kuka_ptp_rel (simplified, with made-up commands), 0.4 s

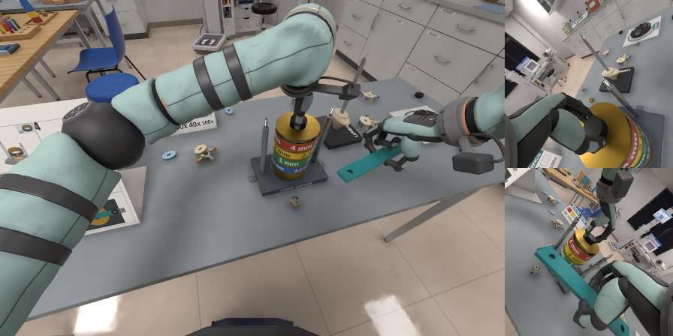R joints 105 103 -78 133 106 -62 50, 466 -243 194, 0 0 -100, 88 47 0, 12, tips 14 21 91, 15 55 92, 5 37 53. L joints 104 20 -55 80 89 -109 95, 581 -107 196, -4 -2 -100, -96 26 4, 31, tips 13 -17 105, 18 -61 105, 4 -60 105. Torso joints 137. Base. Head 0 36. Camera 222 -2 476, 62 0 -79, 0 -100 0

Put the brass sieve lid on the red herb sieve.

R: GRIP(0.0)
L: PTP_REL {A1 -0.98, A2 -0.04, A3 -0.55, A4 0.78, A5 -1.60, A6 0.82, A7 0.13}
L: GRIP(16.4)
